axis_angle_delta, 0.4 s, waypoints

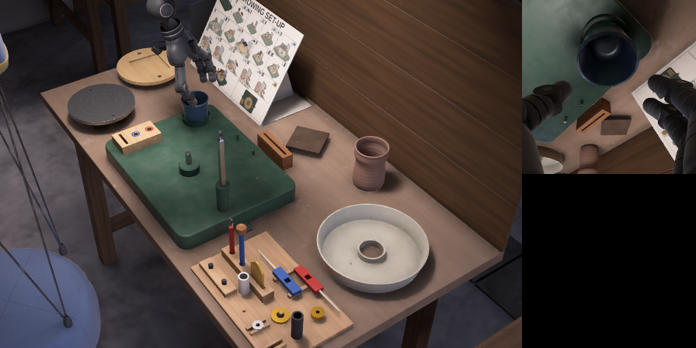R 640 -226 925, 26 -19 -95, 79 60 9, 87, tips 0 -55 176, 15 55 178, -15 54 178. Base. Camera -169 -1779 2106, 41 63 -65, 84 -55 0

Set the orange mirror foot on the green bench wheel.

position: 3.9 -6.6 -1.3; rotation: 0.17 0.50 -0.85 14.8; gripper: 5.0; thumb: 0.0 1.9 0.0; index: 0.0 -2.0 0.0; middle: 0.0 -2.0 0.0
base: 0.0 0.0 0.0
